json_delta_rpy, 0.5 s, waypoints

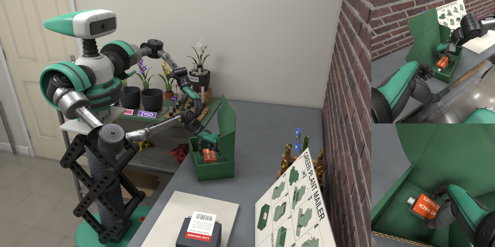R 547 33 904, 1 0 -100, 92 39 1, 63, tips 15 7 125, 24 86 125, 7 85 125, -10 41 65, -21 40 59. L 397 172 1015, -7 -42 -90, -97 23 -3, 51, tips 15 -14 125, 21 -80 126, 4 -80 125, -12 -81 121, -28 -83 110. Base. Camera 869 -1102 1650, -32 83 -45, 94 34 -4

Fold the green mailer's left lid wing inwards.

{"right": {"position": {"x": -17.7, "y": -38.7, "z": 56.7}, "rotation": {"roll": -0.2, "pitch": -0.6, "yaw": 11.8}, "thumb": {"thumb_x": 0.0, "thumb_y": -0.7, "thumb_z": 0.0}, "index": {"index_x": 0.0, "index_y": 0.2, "index_z": 0.0}, "middle": {"middle_x": 0.0, "middle_y": 0.2, "middle_z": 0.0}, "ring": {"ring_x": 0.0, "ring_y": 0.0, "ring_z": -0.1}, "little": {"little_x": -0.1, "little_y": -1.0, "little_z": 0.6}}, "left": {"position": {"x": -0.1, "y": -0.1, "z": 0.1}, "index": {"index_x": 0.0, "index_y": -0.1, "index_z": 0.0}, "middle": {"middle_x": 0.0, "middle_y": -0.1, "middle_z": 0.0}, "ring": {"ring_x": 0.0, "ring_y": -0.2, "ring_z": 0.0}, "little": {"little_x": 0.0, "little_y": -0.7, "little_z": -0.1}}, "base": {"forward": 0.0, "left": 0.2, "turn_left": 0.0}}
